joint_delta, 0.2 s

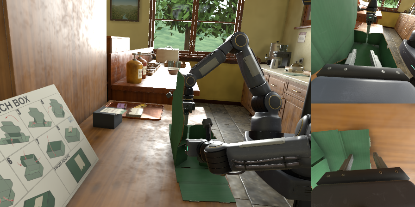R joints -15 32 -9 99 -13 52 14, 468 -157 22, 0 8 -100, 3 -100 -8, 63. L joints 66 56 63 101 11 53 -107, 463 162 72, 13 -96 -23, -99 -14 0, 41. Torso joints 395. Base. Camera 604 945 419, 1 -97 -26, -100 -3 5

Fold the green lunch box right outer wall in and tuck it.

R498509500501500491505500 L498511491495495500499501 T499 B500500500
